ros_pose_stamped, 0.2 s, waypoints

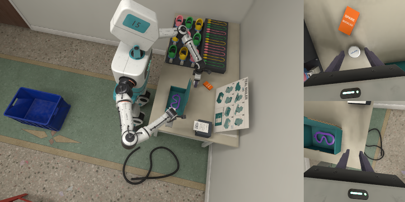R 379 -259 922, 6 17 -98, 0 -99 -17, 40. L 548 205 807, 12 0 -99, -2 -100 0, 82. Base. Camera 313 -688 2159, -8 41 -91, 97 24 2
right_pose: {position: {x: 0.3788, y: -0.2587, z: 0.9217}, orientation: {x: -0.996, y: 0.000, z: -0.029, w: 0.086}}
right_gripper: {position: 0.0401}
left_pose: {position: {x: 0.5484, y: 0.2054, z: 0.8066}, orientation: {x: 0.998, y: -0.011, z: 0.061, w: 0.000}}
left_gripper: {position: 0.0820}
base: {forward: 0.0000, left: 0.0000, turn_left: 0.000}

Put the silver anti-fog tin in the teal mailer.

right_pose: {position: {x: 0.3787, y: -0.2586, z: 0.9218}, orientation: {x: -0.996, y: 0.000, z: -0.028, w: 0.086}}
left_pose: {position: {x: 0.5489, y: 0.2062, z: 0.7998}, orientation: {x: 0.998, y: -0.011, z: 0.063, w: 0.000}}
